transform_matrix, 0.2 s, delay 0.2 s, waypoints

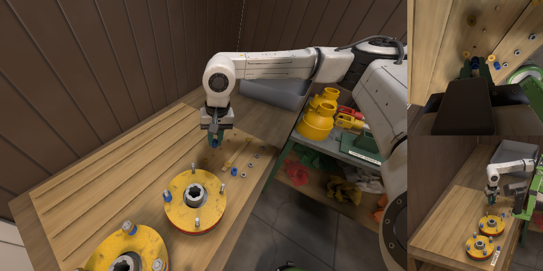R 684 -175 930, 0 0 -100, -77 -63 0, 20. Base. Camera 493 130 1303, 44 -56 -70, -79 -62 0
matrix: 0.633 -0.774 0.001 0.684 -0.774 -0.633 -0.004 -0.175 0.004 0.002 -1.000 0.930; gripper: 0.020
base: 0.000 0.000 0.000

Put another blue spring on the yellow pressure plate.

matrix: 0.633 -0.774 0.000 0.680 -0.774 -0.633 -0.001 -0.089 0.000 0.001 -1.000 0.970; gripper: 0.000
